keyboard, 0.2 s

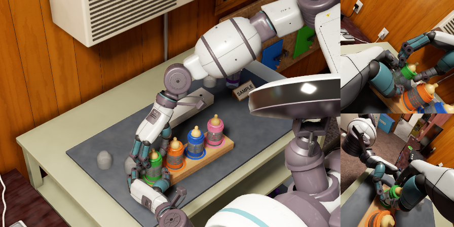R -39 1141 1118, 1 100 -1, -74 0 -67, 42, tips 21 25 153, 30 88 154, 6 89 154. L -41 1195 1111, 19 22 96, 98 0 -19, 44, tips 22 -26 153, 30 -90 155, 5 -91 155. Base. Camera 1269, 1 66 76, 100 -1 0

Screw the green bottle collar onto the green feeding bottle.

R> a1 s1 e11 x15 L> x14
